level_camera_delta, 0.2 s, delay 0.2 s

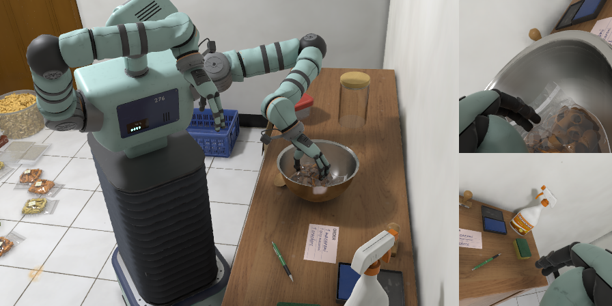R -88 568 986, 0 100 0, 47 0 -88, 81, tips 13 -10 103, 18 89 104, 3 90 105. L 161 832 1092, 4 100 -3, -84 5 54, 57, tips 13 -4 104, 18 -74 106, 3 -74 105. Camera 1691, -4 56 82, 100 8 0

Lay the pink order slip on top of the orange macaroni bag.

R500500500500500500500 L500425492500508499500t500500500i500500500m500500500
